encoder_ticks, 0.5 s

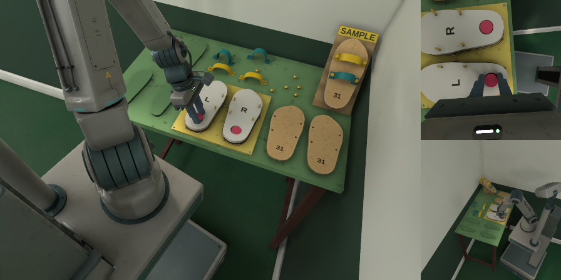R joints -57 26 -42 143 -11 19 106, 364 23 42, 8 -35 -93, -98 -22 0, 29. Torso joints 479. Base. Camera -94 -294 700, 50 29 -82, 55 -84 3
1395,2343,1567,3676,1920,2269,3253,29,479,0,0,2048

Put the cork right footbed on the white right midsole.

1393,2332,1562,3676,1914,2277,3248,44,479,0,0,2048
